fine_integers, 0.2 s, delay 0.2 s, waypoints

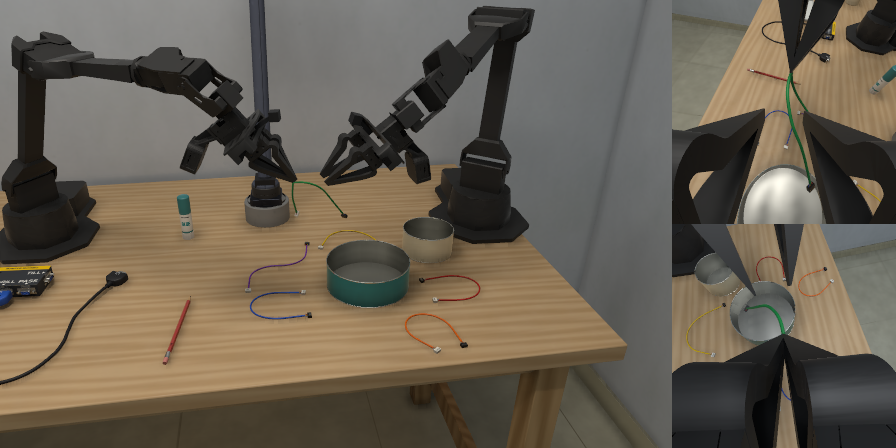R 329 55 233, 6 64 -77, 100 -9 0, 0. L 325 122 230, 13 -79 -60, -98 -18 3, 29. Camera 1145 66 566, -89 7 -46, 8 100 0
32926,5550,23316,-19156,-17431,-6915,0,32482,12250,22958,18415,-15093,8856,2935

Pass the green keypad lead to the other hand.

32870,5513,23363,-19213,-17361,-6928,0,32736,10423,22558,20406,-14250,8359,2623
